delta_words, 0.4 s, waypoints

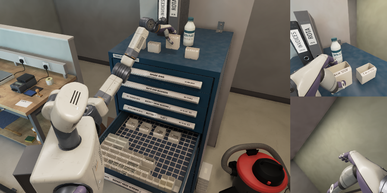R -59 276 119, 65 6 76, 74 -25 -62, 96, tips 15 -12 123, 21 106 124, 4 106 125, -13 107 122, -28 104 102. L 169 508 1275, 55 83 -5, -47 26 -84, 37, tips 16 -19 124, 21 -72 125, 4 -69 125, -13 -67 122, -28 -90 109. Base. Camera 1277, -1 60 80, 100 2 0

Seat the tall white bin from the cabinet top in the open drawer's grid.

R right 0 L left 44 up 4 near 143 cw 8 close 15t501482496i500510498m500505498r500503499l500500500 B500500500
